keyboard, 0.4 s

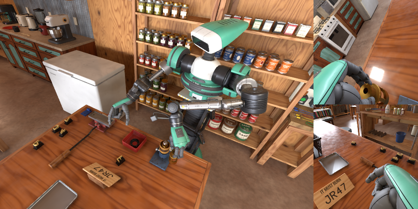R -164 582 566, 0 78 -62, -100 0 0, 48, tips 15 3 125, 15 90 126, 7 43 74, -10 41 66, -21 40 59. L 121 638 439, -1 100 0, -33 0 95, 21, tips 15 -29 124, 23 -64 125, 6 -65 125, -10 -42 57, -22 -41 52. Base. Camera 794, 4 62 78, 100 -6 0

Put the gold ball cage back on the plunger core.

L> d2 r38 w36 q28 x15 ring 0 -2 -1 little -1 -2 -2
